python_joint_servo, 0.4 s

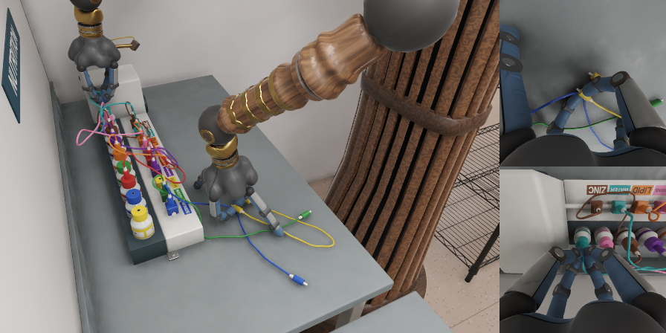R joints 55 67 -111 70 70 -59 -14, 725 -444 1019, 9 -2 -100, 77 64 5, 0, tips 0 -10 179, 10 0 179, 1 10 179, -10 0 179. L joints 16 57 -124 67 -102 50 -97, 536 18 863, -16 -6 -99, -92 -36 17, 7, tips 0 12 161, 134 0 167, 1 -14 162, -133 1 168. Torso joints 708. Base. Camera 861 629 1562, -40 -67 -63, -86 51 1
right.servo_j([0.954, 1.169, -1.942, 1.229, 1.213, -1.036, -0.241])
right.gripper.move(0.000)
right.move_thumb(0.000, -0.010, 0.179)
right.move_index(0.010, 0.000, 0.179)
right.move_middle(0.001, 0.010, 0.179)
right.move_ring(-0.010, 0.000, 0.179)
left.servo_j([0.283, 0.996, -2.165, 1.166, -1.776, 0.877, -1.689])
left.gripper.move(0.007)
left.move_thumb(0.000, 0.012, 0.161)
left.move_index(0.134, 0.000, 0.167)
left.move_middle(0.001, -0.014, 0.162)
left.move_ring(-0.133, 0.001, 0.168)
torso.move(0.708)
base.move(0.000, 0.000, 0.000)

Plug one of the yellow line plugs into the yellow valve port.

right.servo_j([0.950, 1.165, -1.943, 1.221, 1.213, -1.032, -0.244])
right.move_thumb(0.000, 0.011, 0.165)
right.move_index(-0.021, 0.000, 0.157)
right.move_middle(0.000, -0.021, 0.157)
right.move_ring(0.020, 0.000, 0.157)
left.servo_j([0.280, 0.993, -2.164, 1.160, -1.774, 0.878, -1.692])
left.gripper.move(0.000)
left.move_thumb(0.000, -0.005, 0.147)
left.move_index(0.127, 0.000, 0.172)
left.move_middle(0.000, 0.013, 0.136)
left.move_ring(-0.126, 0.000, 0.172)
